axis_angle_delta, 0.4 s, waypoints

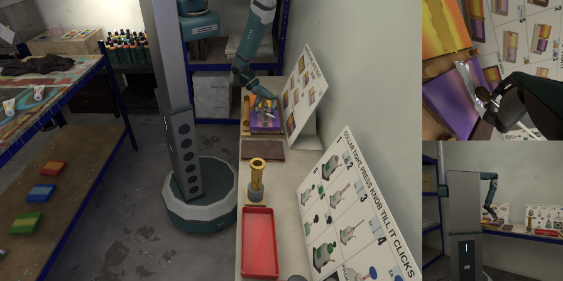R 212 -358 84, -26 -47 -84, 87 -49 0, 0, tips 18 35 106, 19 55 108, 7 45 63. Base. Camera -360 -1125 735, 29 72 -64, 91 -42 -6

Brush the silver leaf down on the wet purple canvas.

position: 0.2 0.0 -0.1; rotation: -0.72 0.29 0.63 4.8; gripper: 0.0; thumb: 0.1 0.6 -0.3; index: 0.1 -0.6 -0.3; middle: 0.0 0.0 0.0
base: 0.0 0.0 0.0
